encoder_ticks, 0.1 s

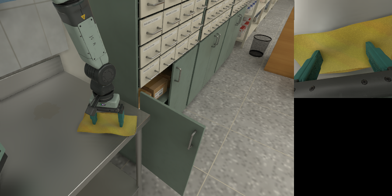R joints 61 58 3 109 -9 14 -35, 228 -409 875, 0 0 -100, 27 96 0, 94. Camera -292 -459 1407, 76 -14 -63, -17 -99 2
2745,2705,2079,3285,1944,2203,1649,94

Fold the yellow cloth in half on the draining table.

2741,2711,2057,3272,2023,2208,1746,94
